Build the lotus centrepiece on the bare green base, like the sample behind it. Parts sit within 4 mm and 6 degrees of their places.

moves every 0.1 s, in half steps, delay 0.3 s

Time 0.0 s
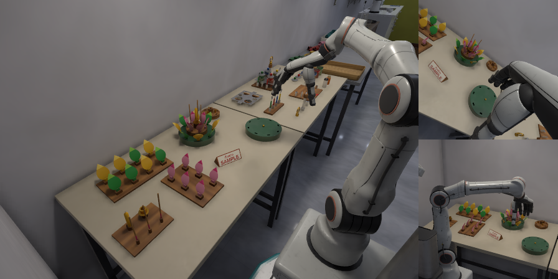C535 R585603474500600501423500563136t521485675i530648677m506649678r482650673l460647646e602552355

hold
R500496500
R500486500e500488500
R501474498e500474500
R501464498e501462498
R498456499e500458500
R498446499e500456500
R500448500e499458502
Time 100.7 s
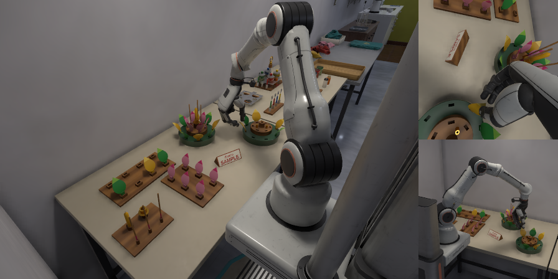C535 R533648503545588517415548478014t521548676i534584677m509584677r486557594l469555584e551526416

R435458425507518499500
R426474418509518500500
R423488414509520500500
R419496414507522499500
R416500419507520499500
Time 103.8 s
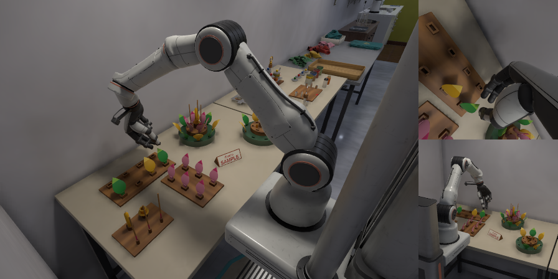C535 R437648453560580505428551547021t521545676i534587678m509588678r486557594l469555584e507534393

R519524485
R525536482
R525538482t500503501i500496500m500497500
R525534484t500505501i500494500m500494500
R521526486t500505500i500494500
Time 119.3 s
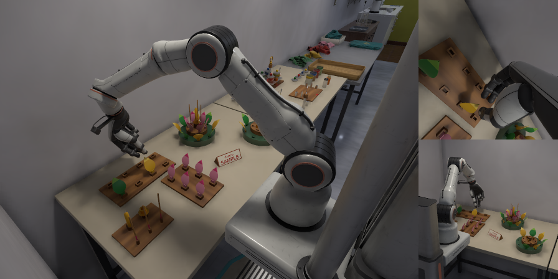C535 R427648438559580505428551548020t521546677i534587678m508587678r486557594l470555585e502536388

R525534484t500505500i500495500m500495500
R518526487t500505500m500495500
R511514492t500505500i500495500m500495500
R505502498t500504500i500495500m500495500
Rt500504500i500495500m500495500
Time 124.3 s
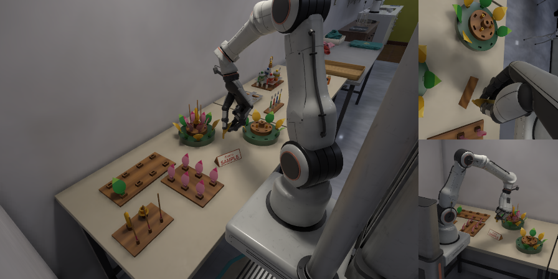C535 R520633463459582460588548506000t521556676i533576678m509576677r486560579l469559572e551515396

R583498519499564497500
R581498518499566497500
R579500517497566496500
R577504516497564496500
R575510517499562497500
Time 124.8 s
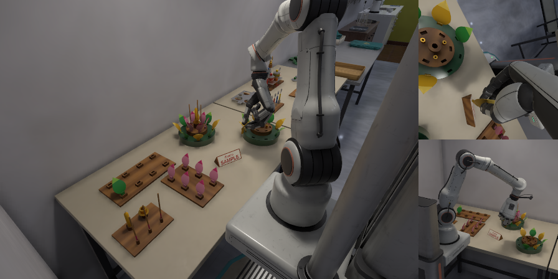C535 R544633471443582495572547449000t521556676i533576678m509576677r486560579l469559572e562514396

R572520518499562497500
R562538515498554499500
R546558511500540500500
R528562506500526500500
R511550501
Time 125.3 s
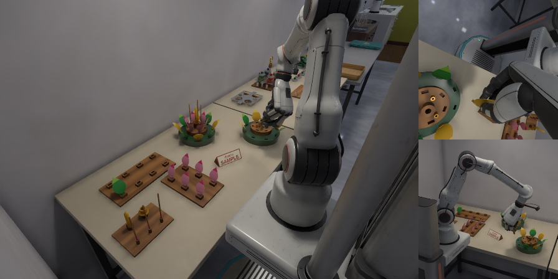C535 R563635477450583524535545418000t521556676i533576678m509576677r486560579l469559572e568515398

R501532498501502498500
hold
hold
hold
hold
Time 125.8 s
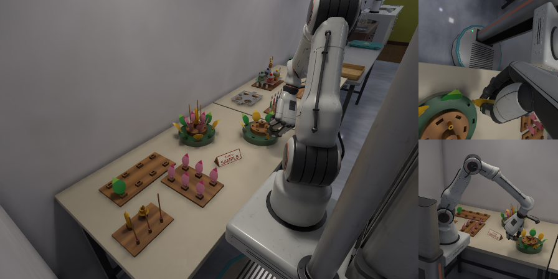C535 R570649480456583533516544412000t521556676i533576678m509576677r486560579l469559572e572519404

R498500499
R496500498
hold
hold
hold
R500500500
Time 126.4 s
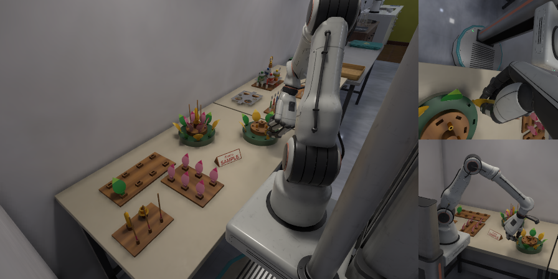C535 R570649480456583534517544412000t521556676i533576678m509576677r486560579l469559572e572519404

R500500504
R501500507503500499500
R501500507
R499500506
R500498509
R500498509501498498500
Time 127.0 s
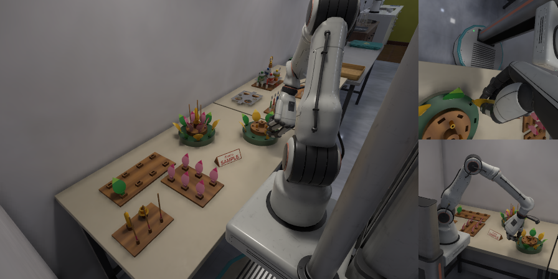C535 R570649481456583534517545412000t521556676i533576678m509576677r486560579l469559572e572519405

R501500507
R500502504501500498500
R497504501
R495506497
R495508497
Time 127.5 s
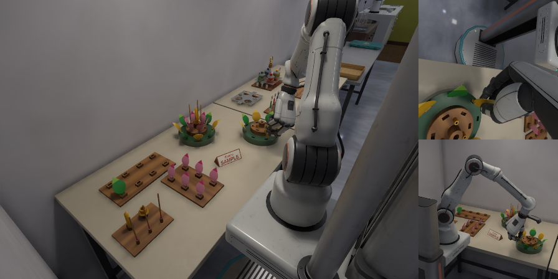C535 R570650484457583534518545413000t521556676i533576678m509576677r486560579l469559572e572520406

R496506498
R496506498
R496506495
R496506495
R498506499
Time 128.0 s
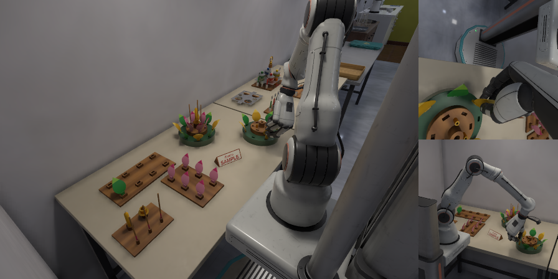C535 R570652484457583534518545413000t521556676i533576678m509576677r486560579l469559572e572520407

R501508498
R503508499
R503510499
R500508500t500509497i500495498r499501500
hold
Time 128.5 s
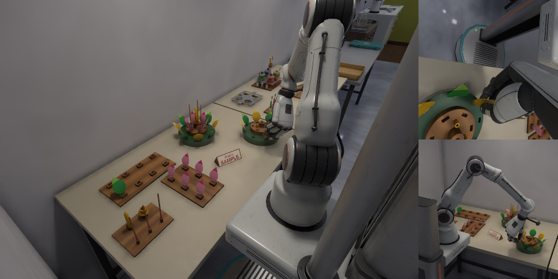C535 R569654483457583534518545413000t521556676i533576678m509576677r486560579l469559572e572521408

hold
hold
R500498496t500505498i499498499m500497499
Rt500501500i499500500m500499500
R500498496t500499500i500501500m500501500
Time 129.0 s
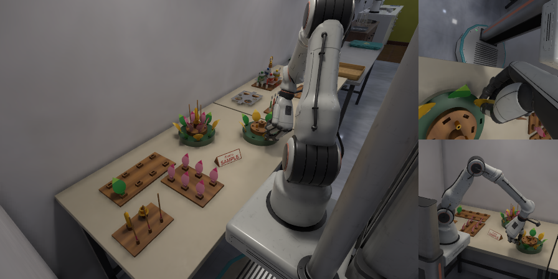C535 R569656484457583534518545413000t521556676i534576678m509576677r485561579l469559572e572521409

Rt500499500i500502500m500502500
R500500496t500498500i500502500m500503500
Rt500497500i500503500m500503500
R499498497t500494500i500506500m500506500r500498503l500499502
Rt500496500r501495505l501497507
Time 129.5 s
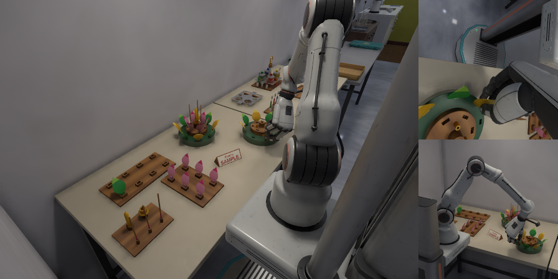C535 R569655483457583535518545413002t521554676i534578678m509578678r485561579l469559572e572521409

Rt500497500m500504500r500498509l501498505
R499498497r500499506l501498508
R501488489r500500504
R502474479r500500503l501499506
R502462470r500500503l501500503
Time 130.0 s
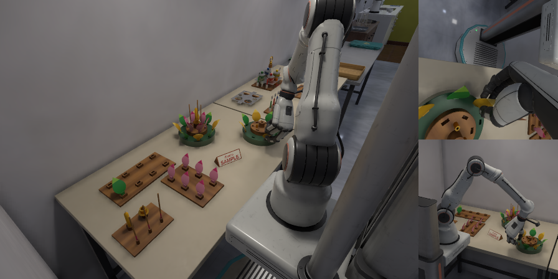C535 R569655483457583535518545413013t521549676i534584678m509584678r486557586l469557577e572521409

R501456464500498500500r500500503
R482452461500490500500r500500503l500500501
R457454461499480502500t500497500i500503500m500503500
R427466462499468502500r500500502
R407482462500460500500
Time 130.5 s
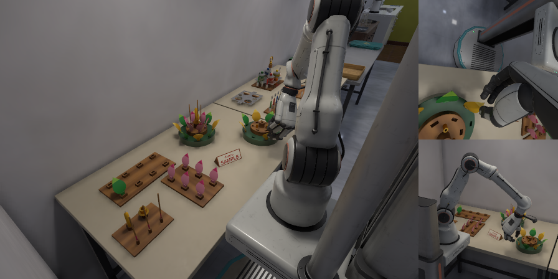C535 R570647476457583534519546413014t521549676i534584678m509584678r486557592l470556584e571517401

R394492460499456502500l501500500
R392496461499454502500
R392500461499452502500
R392500461498450504500
R393500462498450504500
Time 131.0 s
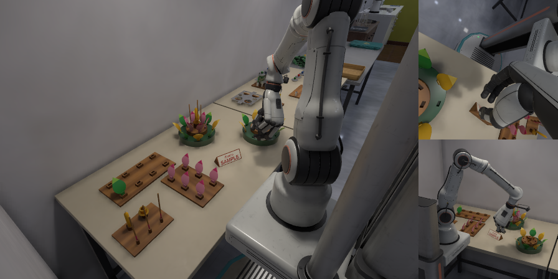C535 R547641465447583518546546424020t521546676i534587678m509587678r486557594l470556585e564512391

R394500465498448504500
R394500465498446504500
R396498466498444504500
R398498466498444504500
R398500466498442504500
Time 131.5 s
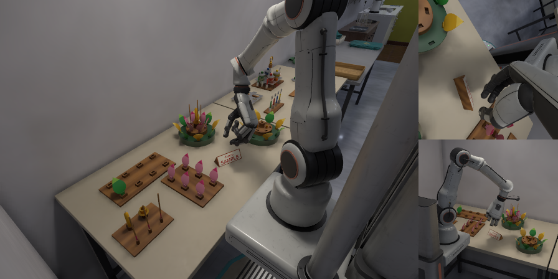C535 R518641453444583491576546453020t521546676i534587678m509587678r486557594l470556585e555512389

R400500467497440505500
R401500468497438505500
R403500469498438504500
R405498470498438504500
R405498470498436504500
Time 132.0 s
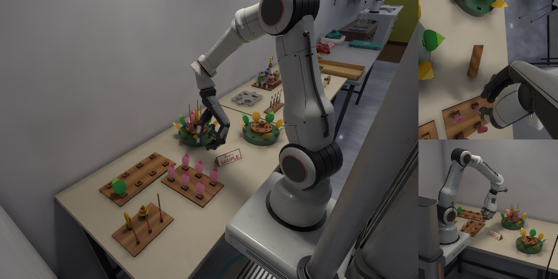C535 R490641442457581461589546499020t521546676i534587678m509587678r486557594l470556585e542515392

R406500468498436504500
R410500469498436504500
R412498469496434503500
R415498469496434503500
R418500468499434502500
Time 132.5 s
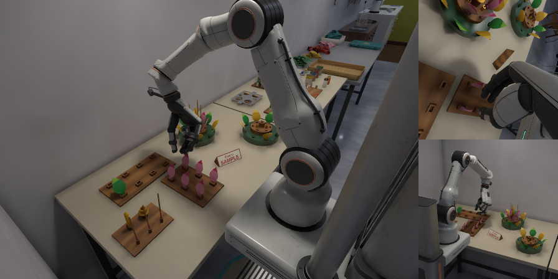C535 R466641433487580441573547549020t521546676i534587678m509587678r486557594l470556585e526522394

R419500469499432502500
R420498467497432501500
R422498468497434501500
R423498466499434502500
R426500465499434502500
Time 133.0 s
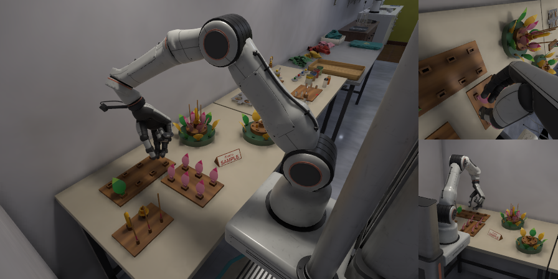C535 R445641424527578444530549582020t521546676i534587678m509587678r486557594l470556585e510531391

R426500465497432501500
R427500466497432501500
R428500464499432502500
R429500463499432502500
R433504465499434502500
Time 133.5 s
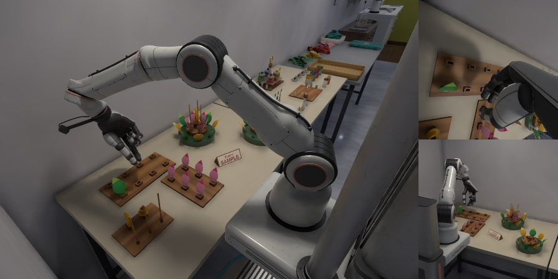C535 R425641416557576470476551583020t521546676i534587678m509587678r486557594l470556585e497541383

R441510471499442502500
R450516474499450502500
R470524484501468503500
R488528493501484503500
R499518502
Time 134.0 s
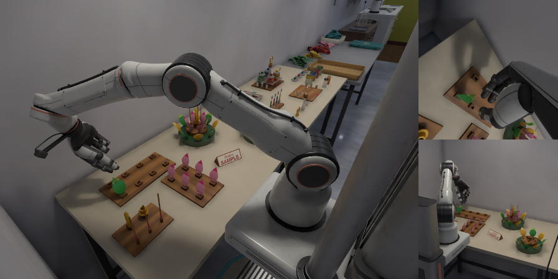C535 R406643407565575511432552551020t521546676i534587678m509587678r486557594l470556585e488550374

R501506503
hold
hold
hold
hold
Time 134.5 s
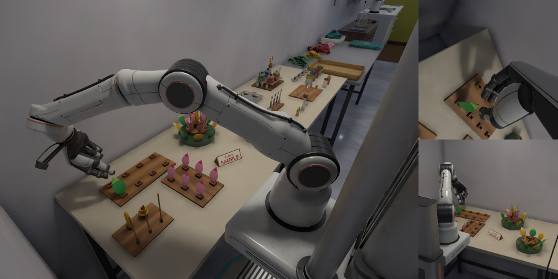C535 R404648407564575516428552546020t521546676i534587678m509587678r486557594l470556585e487551373

R506496501
R508496502
hold
hold
R502498501
hold
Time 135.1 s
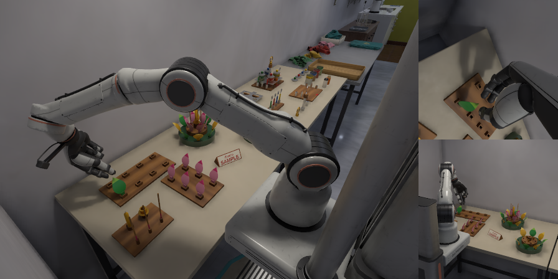C535 R404648407564576515428551546020t521546676i534587678m509587678r486557594l470556585e487550373

R506504497
R515516490
R520528483
R525534482
R525534482t500503500i500496500m500495500
R524530485
R517520489t500503500i500496500m500495500
